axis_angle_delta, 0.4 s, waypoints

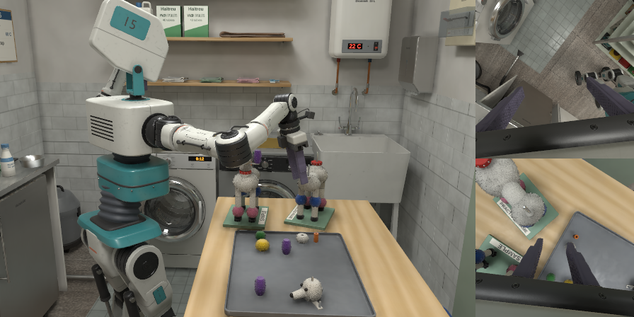R 377 -513 204, 22 -11 -97, -42 -91 0, 48. L 350 476 437, 0 0 -100, 0 -100 0, 128. Base. Camera -689 -1346 621, 66 71 -25, 73 -68 1

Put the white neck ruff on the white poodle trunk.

right position: -4.5 -5.6 -14.1; rotation: 0.11 0.17 -0.98 22.3
left position: 0.0 0.0 0.0; rotation: 0.98 -0.21 -0.02 0.1
base: 0.0 0.0 0.0
